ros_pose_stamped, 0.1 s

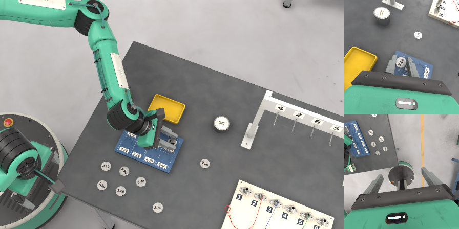R 568 -107 298, 0 0 -100, 0 -100 0, 110. L 770 210 26, 67 18 -72, 25 -97 0, 30. Camera 959 -246 1272, -16 39 -90, 92 39 0
right_pose: {position: {x: 0.5681, y: -0.1074, z: 0.2984}, orientation: {x: 1.000, y: 0.000, z: -0.001, w: 0.001}}
right_gripper: {position: 0.1100}
left_pose: {position: {x: 0.7700, y: 0.2097, z: 0.0257}, orientation: {x: -0.920, y: -0.114, z: -0.372, w: 0.049}}
left_gripper: {position: 0.0298}

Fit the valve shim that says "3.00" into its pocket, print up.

right_pose: {position: {x: 0.5678, y: -0.1075, z: 0.2986}, orientation: {x: 1.000, y: 0.000, z: 0.000, w: 0.000}}
left_pose: {position: {x: 0.7697, y: 0.2096, z: 0.0250}, orientation: {x: -0.920, y: -0.114, z: -0.372, w: 0.049}}
left_gripper: {position: 0.0218}
